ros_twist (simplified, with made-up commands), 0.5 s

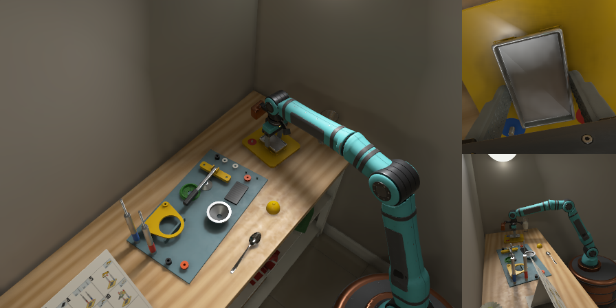R 883 102 49, 0 0 -100, -20 98 0, 66. Base. Camera -30 823 1347, 56 -31 -77, -49 -87 0

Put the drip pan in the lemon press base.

twist: {linear: {x: 0.007, y: 0.002, z: -0.016}, angular: {x: 0.00, y: 0.02, z: 0.00}}
gripper: {position: 0.053}
cmd_vel: {linear: {x: 0.000, y: 0.000}, angular: {z: 0.000}}
